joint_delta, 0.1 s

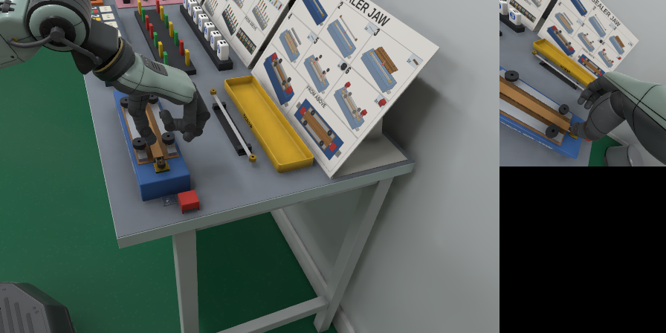R joints 21 2 106 7 -71 -12, 572 -144 906, 1 -1 -100, 99 -16 1, 44, tips 19 25 149, 30 88 150, 8 88 150, -14 48 80. Torso joints 755. Base. Camera 375 -690 1361, 42 60 -68, 86 -51 7

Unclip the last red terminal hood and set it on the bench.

R431485516460503567500t500500500i500500500m500500500r500500500 B500500500
